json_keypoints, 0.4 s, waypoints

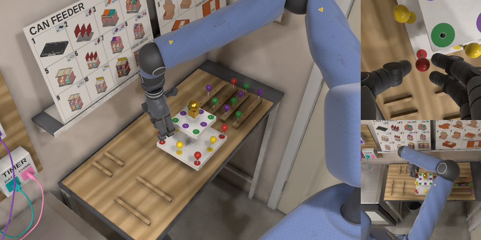R 717 125 156, 5 -8 -100, -99 -17 -3, 28, tips 0 -26 176, 15 25 178, -15 25 178. Base. Camera -127 400 1091, 65 -27 -71, -38 -93 1
{"arm": {"points": [710.9, 134.7, 275.4, 740.3, 128.5, 156.8, 692.7, 120.5, 155.2], "thumb": [0.0, -25.9, 176.5], "index": [15.2, 25.0, 178.2], "middle": [-15.2, 24.8, 177.8]}, "base": [0.0, 0.0, 0.000]}

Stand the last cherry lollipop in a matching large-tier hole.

{"arm": {"points": [724.8, 153.1, 328.0, 754.2, 146.9, 209.3, 706.7, 138.9, 207.8], "thumb": [0.0, -26.9, 176.5], "index": [15.2, 25.2, 178.1], "middle": [-15.2, 25.3, 177.8]}}
